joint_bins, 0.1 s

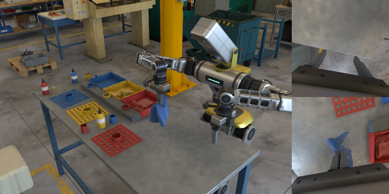R joints 106 43 -85 114 -73 100 -108, 375 -148 196, 0 0 -100, 0 -100 0, 4. L joints 120 61 -105 117 -72 94 -36, 374 249 182, 0 0 -100, -100 0 0, 86. Torso joints 374. Base. Camera 1218 782 904, -55 -69 -47, -77 64 -4

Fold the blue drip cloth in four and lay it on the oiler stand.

129 129 129 128 130 130 128 15 128 128 128 128 128 128 128 198 128 128 128 128
